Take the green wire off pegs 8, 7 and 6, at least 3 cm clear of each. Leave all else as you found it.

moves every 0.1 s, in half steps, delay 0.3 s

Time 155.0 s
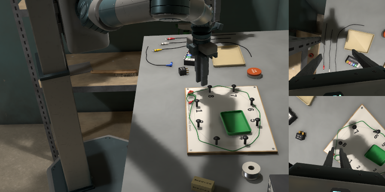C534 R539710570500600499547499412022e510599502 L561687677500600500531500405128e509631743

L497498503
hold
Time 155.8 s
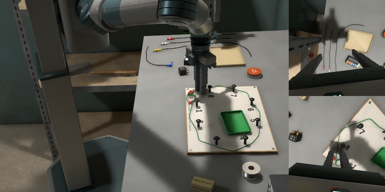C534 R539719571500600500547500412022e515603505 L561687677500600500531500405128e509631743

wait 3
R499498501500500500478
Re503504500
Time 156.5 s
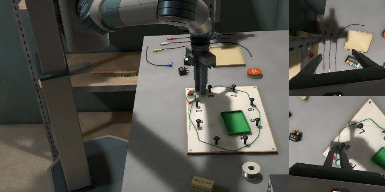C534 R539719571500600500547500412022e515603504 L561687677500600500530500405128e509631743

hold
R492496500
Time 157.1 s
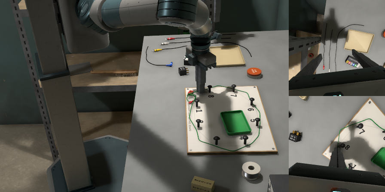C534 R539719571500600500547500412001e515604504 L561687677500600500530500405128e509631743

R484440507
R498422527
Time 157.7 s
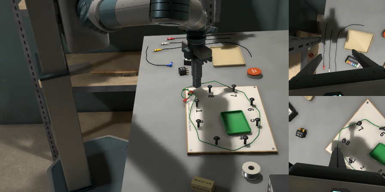C534 R535710571500600500547500412001e509601501 L561687676500600500530500405128e509631743

R590420578
R600418563
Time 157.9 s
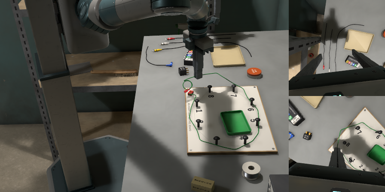C534 R538703576501600500547500412001e511594507 L561687676500600500530500405128e509631743

R607418550
R612420537
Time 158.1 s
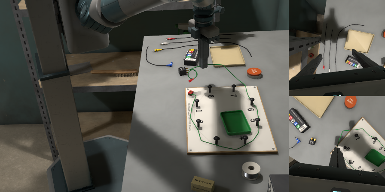C534 R544696583500600499547499412001e515588514 L561687677500600500531500405128e509631743

R611422527
R600432519
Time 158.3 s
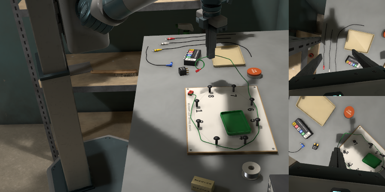C534 R552690589500600499547499412001e518584521 L561687677500600500531500405128e509631743

R582444514
R553462510
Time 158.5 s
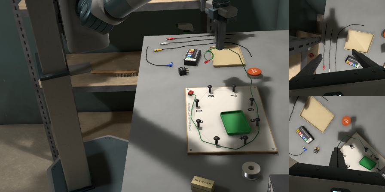C534 R562683592500600500547500412001e521582526 L561687677500600500530500405128e509631743

R528478507
hold
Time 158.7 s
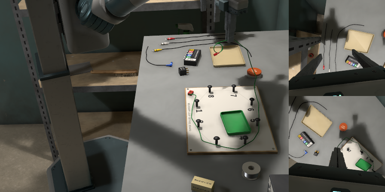C534 R571677594499600500547500412001e523581530 L561687677500600500530500405128e509631743

hold
hold
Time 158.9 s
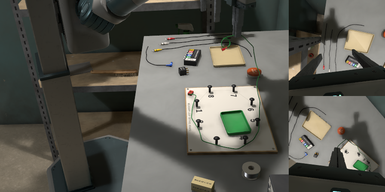C534 R577674595499600500547500412001e524580532 L561687677500600500531500405128e509631743

hold
hold
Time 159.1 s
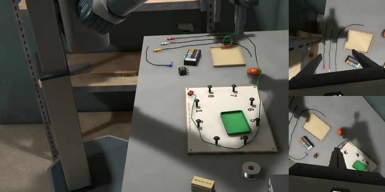C534 R578673595500600500547500412001e525580533 L561687677500600500530500405128e509631743

R469496502
R438494501
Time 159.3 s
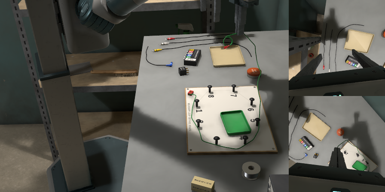C534 R578673595500600500547500412001e525580533 L561687677500600500530500405128e509631743

R400492501
R374492498e456488453
R359498490501500504500
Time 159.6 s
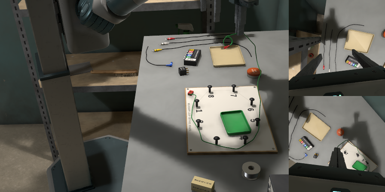C534 R577673595500600500547500412001e524580533 L561687677500600500530500405128e509631743

R355504477503500509500
R355510463504500513500
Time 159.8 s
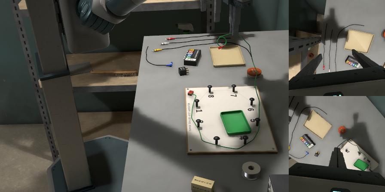C534 R571673595500600500547500412001e521578530 L561687677500600500531500405128e509631743

R359516452507500516500
R363526442507500519500
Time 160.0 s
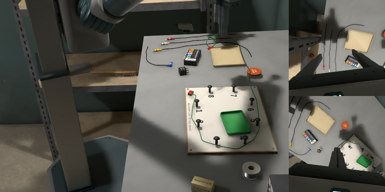C534 R560672594501600500547500412001e517577525 L561687677500600500530500405128e509631743

R368536435509500522500
R372546428509500527500e444610394
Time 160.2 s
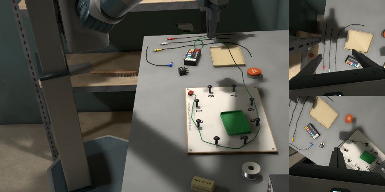C534 R548673592498600501547502412001e512578519 L561687677500600500530500405128e509631743

R379552427512500530500e442638392
R389556429512498533500e445656401
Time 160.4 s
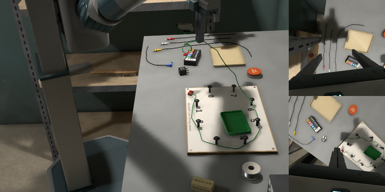C534 R537675587494600503547506412001e507582511 L561687677500600500530500405128e509631743

R400558435510498531500e449674414
R414560444508498529500
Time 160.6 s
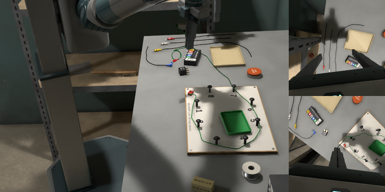C534 R527678581488599506547511412001e502590502 L561687677500600500530500405128e509631743

R426562454505498523500
R437562463505500517500e461718473
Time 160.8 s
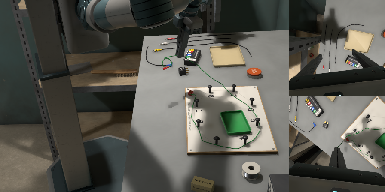C534 R518683575479597510545518413001e496603492 L561687677500600500530500405128e509631743

R443568469504500513500e455702487
R448586474501500510500
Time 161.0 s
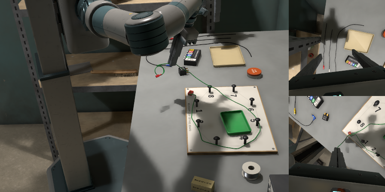C534 R511688570471595513544525414001e492619485 L561687676500600500530500405128e509631743

R455602479500500508500e446606498
R466600488e456558497
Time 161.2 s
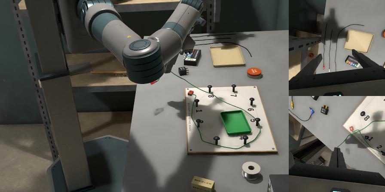C534 R506693567466593514543529414001e489637482 L561687677500600500530500405128e509631743

R476588492e468528498
R486572497
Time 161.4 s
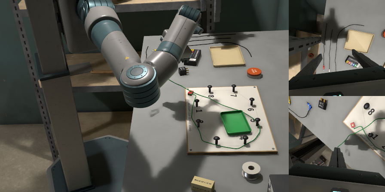C534 R502699564464592516542531415001e485654482 L561687677500600500531500405128e509631743

R493558498
R497536500
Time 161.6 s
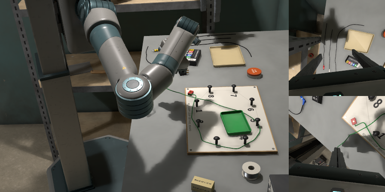C534 R499708563462591516541532415001e480661481 L561687677500600500531500405128e509631743

R497518500
hold
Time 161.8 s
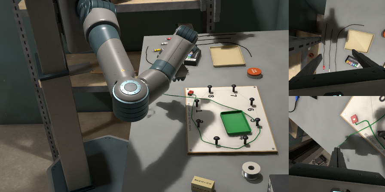C534 R497715563461591515541532415001e478662481 L561687677500600500531500405128e509631743

hold
hold
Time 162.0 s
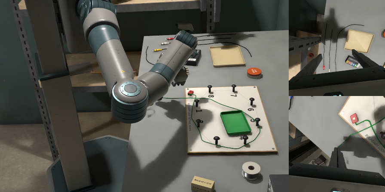C534 R497719562461591515541532415001e477663481 L561687677500600500530500405128e509631743

hold
R497498500500500500517
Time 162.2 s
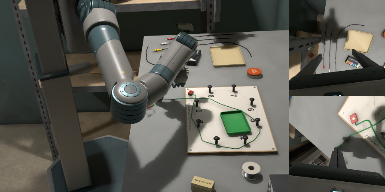C534 R497720562461591515541532415001e477664481 L561687677500600500530500405128e509631743

hold
hold
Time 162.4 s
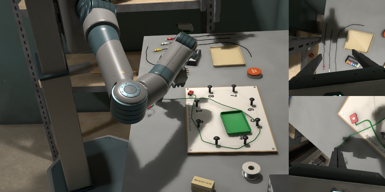C534 R497720562461591515541532415001e477664481 L561687677500600500530500405128e509631743

hold
R500490500
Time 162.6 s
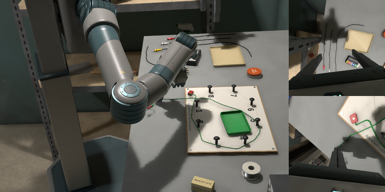C534 R497720562461591515541532415009e477664481 L561687677500600500530500405128e509631743

R509470497499500499500
R520446492
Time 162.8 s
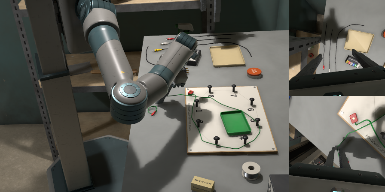C534 R497720562461591515541532415018e477664481 L561687677500600500530500405128e509631743

R532424481499500496500
R538416470497500494514
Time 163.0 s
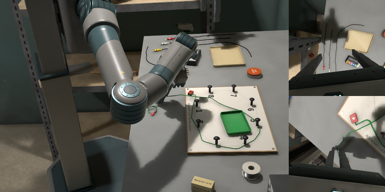C534 R497719562461591515541532415018e477664481 L561687677500600500530500405128e509631743

R539420460493500484500e504484499
R540426452489500474521e493484496
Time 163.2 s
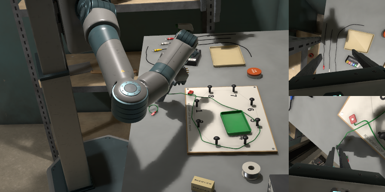C534 R499716562462591515541531414018e478662481 L561687677500600500530500405128e509631743

R543430440485500467500e485482492
R547428434484500463516e480478491
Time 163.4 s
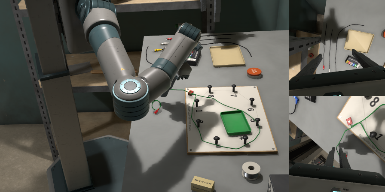C534 R502709560463592515542530414026e479661481 L561687677500600500530500405128e509631743

R552428427484500463500e478474491
R550428428483500464507e479472489
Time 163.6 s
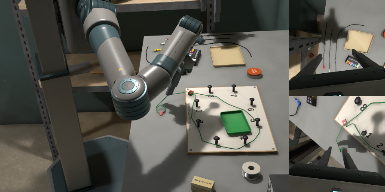C534 R506703556469594513543526414047e478660481 L561687677500600500530500405128e509631743

R543438435485500470500e478474491
R531452451488498476500e483478494
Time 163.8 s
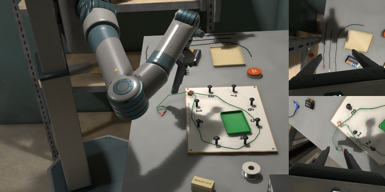C534 R510698551479597509545518413063e476659480 L561687677500600500530500405128e509631743

R518470472
hold
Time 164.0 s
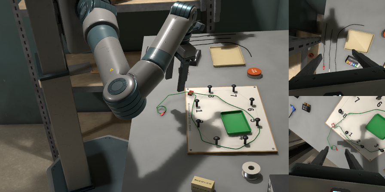C534 R514692545489599505547510412070e474658479 L561687677500600500530500405128e509631743

R502494496497500497500
hold
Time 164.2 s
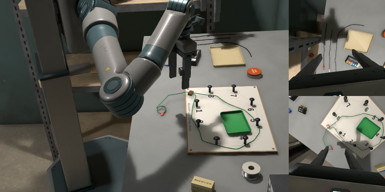C534 R518687540497600502547503412070e472656478 L561687677500600500531500405128e509631743

hold
R496498501
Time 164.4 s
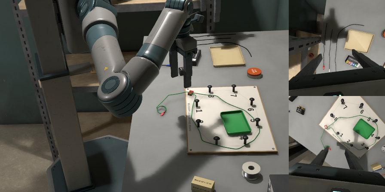C534 R519686539500600501548501412070e472655478 L561687677500600500530500405128e509631743

hold
hold
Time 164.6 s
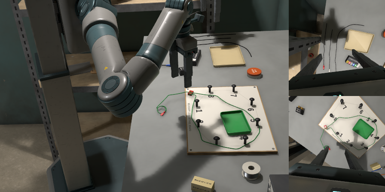C534 R519686538500600500548500412070e472655478 L561687677500600500530500405128e509631743

hold
hold
